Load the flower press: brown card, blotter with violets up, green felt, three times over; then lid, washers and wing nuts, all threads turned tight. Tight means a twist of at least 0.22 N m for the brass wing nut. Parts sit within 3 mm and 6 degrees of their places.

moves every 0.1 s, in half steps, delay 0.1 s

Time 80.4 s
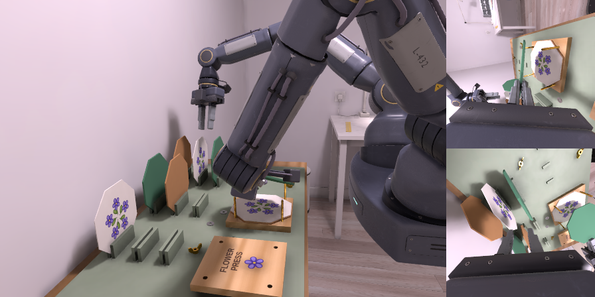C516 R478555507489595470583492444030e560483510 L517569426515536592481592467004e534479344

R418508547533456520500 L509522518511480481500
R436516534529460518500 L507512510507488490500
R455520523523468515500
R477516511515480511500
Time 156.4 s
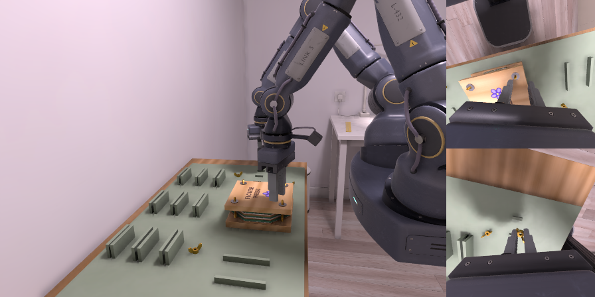C516 R532590520500600500600500504013e575468508 L528582424500600500441500419032e571459411

R445446343500510500500 L420504462502566500500e430514466
R443450337500510500500 L410510459500570500500e422520460
R445460347500510500500 L403516457500572502500e417528456
R448468353498510500500 L399520455500574502500
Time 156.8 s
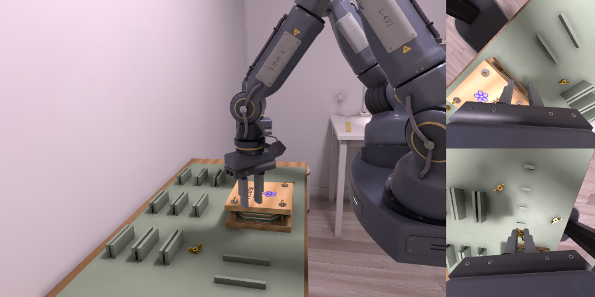C516 R519578484500600501600500496013e572461485 L508584416501600500408501462029e552463402

R457480380498510500500 L403522457500572502500
R467488406498508500500 L408524459500572500500
R481498441500508500500 L418528464500572500500
R492506470500506500500 L432532470500570502500
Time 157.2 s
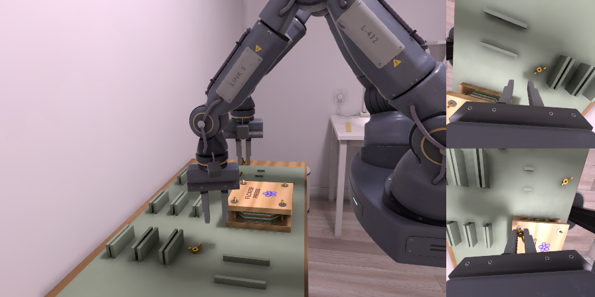C516 R512575465500600500600500491013e569463475 L490589408501600500400501507029e540469394

R499516488 L449530479500566502500
R500520498 L465528486500560502500
R502516502 L484522493500544500500e477524489
R502510502 L494514496500530500500e486514497
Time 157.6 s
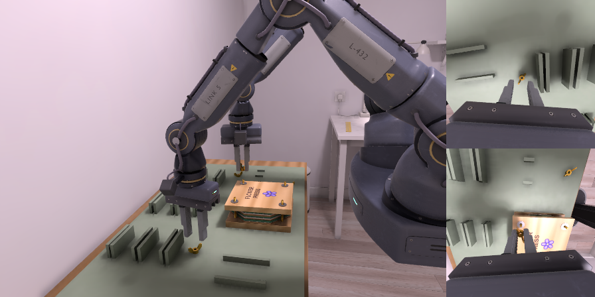C516 R511579463500600500599500489013e566464473 L480596404500600500413501550029e530477387

hold
L502500500500504502500
hold
R502498500
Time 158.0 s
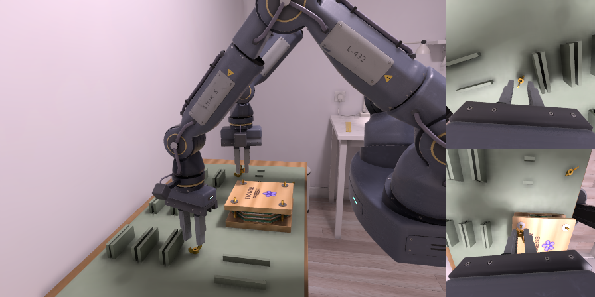C516 R511579463500600500599500489013e565465472 L480597404500600500418500558029e528479387

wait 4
R504500502 L502498502
hold
R502498502
hold
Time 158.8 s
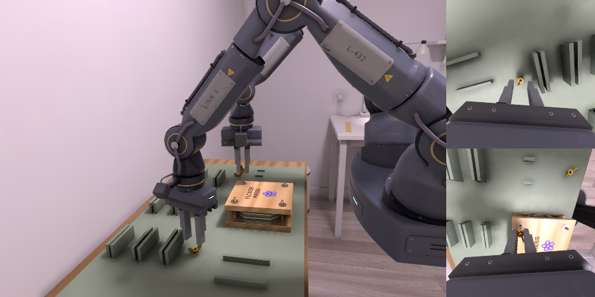C516 R511579463500600500599500489013e565465473 L480597404500600500418500558029e528479387

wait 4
R504506500 L502508502
R504514502 L504520502500498500500
R502522502 L504530500500496500500
R502526500500498500500 L502532500
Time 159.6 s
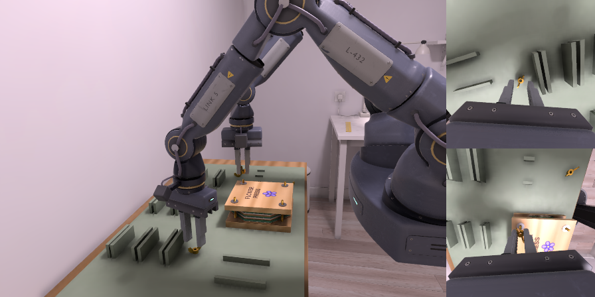C516 R511581463500600500599500489013e564466472 L480600404500600500418500557029e527481388

R502526500 L502528500500498500500
R502522500 L502518500
R502514500
R502512500
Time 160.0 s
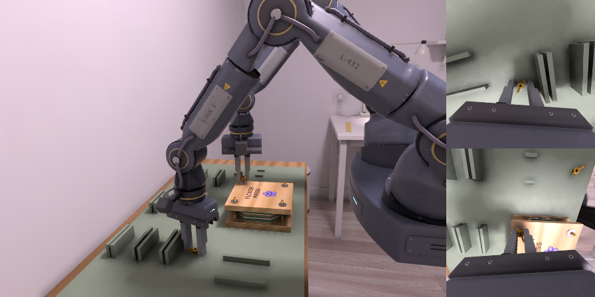C516 R511586463500600500599500490013e562468472 L480605404500600500417500556029e525483389

hold
R502502500
hold
hold
R502502500500500500517 L502502500500500500471
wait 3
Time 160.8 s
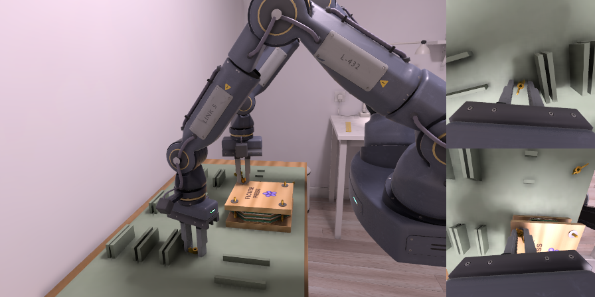C516 R511587463500600500599500490013e561469472 L480605404500600500417500556029e525484388

hold
hold
hold
hold
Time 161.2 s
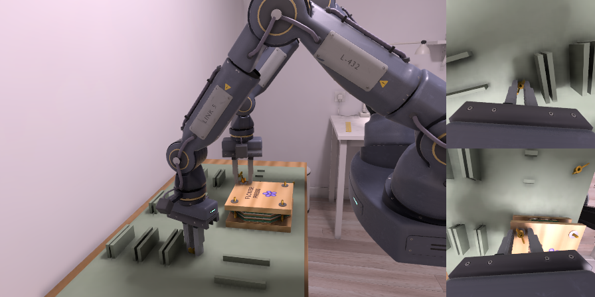C516 R511587463500600500599500490030e561469472 L480605404500600500417500556013e525484388

R502490500e506496496 L504496502
R502478500e512490497 L504488502
R504466502e518484503 L506470506500494500500
R508460506500502500500e524480507 L513448513500482500500
R527452519500506500500e539470514 L526432529500468500500
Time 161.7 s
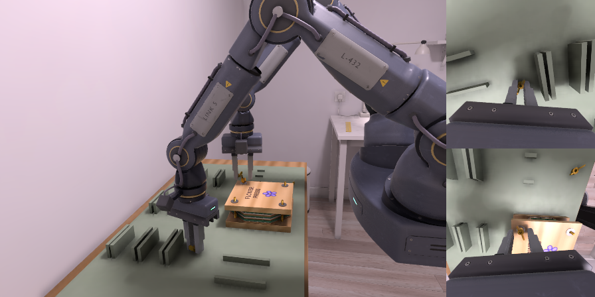C516 R511583463500600500599500490030e565466472 L481601405500600500415500553013e528480389

R554444537500514500500 L539422546500452500500
R583448556500524502500 L549424561500440500500
R608460572500532500500 L558428571500432500500
R616478576500536500500 L560438573500430498500
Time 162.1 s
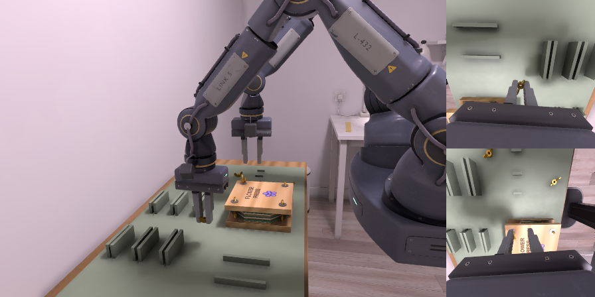C516 R521573470500600500598500480030e576458477 L487587413500600500403500525013e537471394

R614496574500540500500 L560448573500428498500e567470558
R598520563500542498500 L556462565500428500500
R575546548500542498500 L547476557500428500500
R548572531502538498500 L532490538500438498500
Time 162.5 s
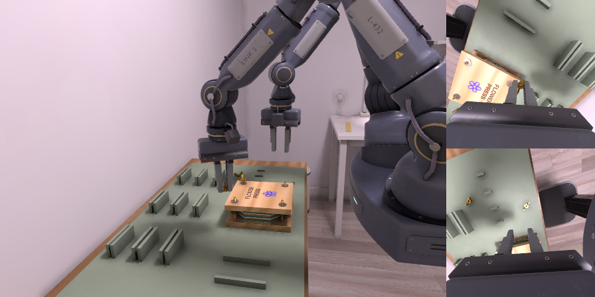C516 R544572485499600499589500454030e592452485 L499576428500600500403500475013e552464405

R529594516502536500500 L519500523500448500500
R514596507500530500500 L509510510500464500500
R506580502500522500500 L504520502502480500500
R502552500500512500500 L502520498502492500500
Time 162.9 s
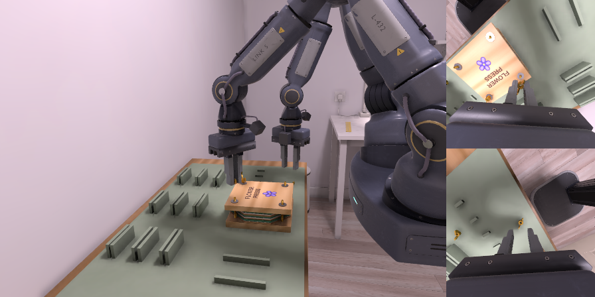C516 R551592489500600500572500431030e574460485 L504577434500600500420500439013e556465412

R502522498 L502514498500498500500
hold
L502500500
hold
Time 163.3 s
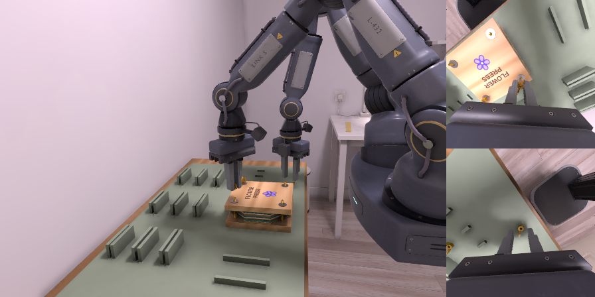C516 R551597489500600500570500429030e570463486 L504579434500600500422500438013e556466413

hold
hold
hold
R500498498 L502498498
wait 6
R502508498 L502506498
R502520498500498500500 L502514496
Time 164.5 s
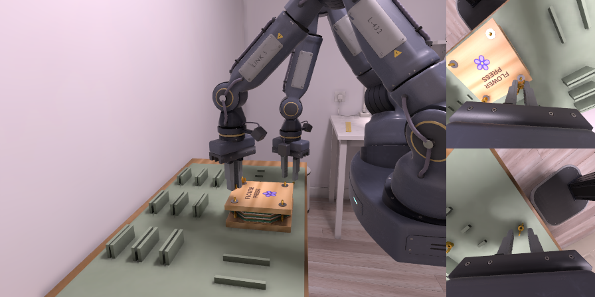C516 R551597489500600500570500429030e570463486 L504580434500600500422500438013e555466412

R502530498500496500500 L502522496
R502532498500496500500 L502526498
R502526498 L502526498
R502518498 L502522498
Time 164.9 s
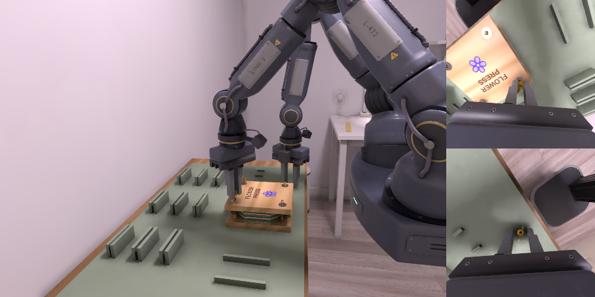C516 R551604489501600500572499430030e564468487 L504585434500600500422500438013e553468414

L502514498
L502512498
hold
R502502500500498500500
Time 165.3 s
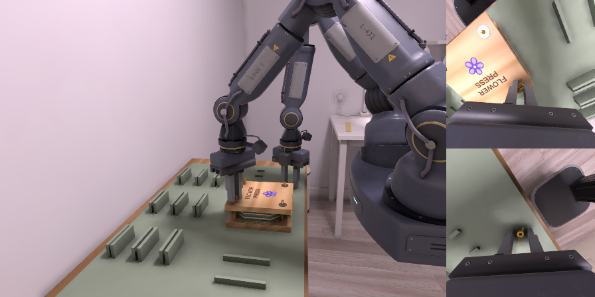C516 R551605489500600500572500430030e563469487 L504587434500600500422500438013e552469414

hold
R502502500500500500500
R502502500500500500471 L502502498500500500517
hold
hold
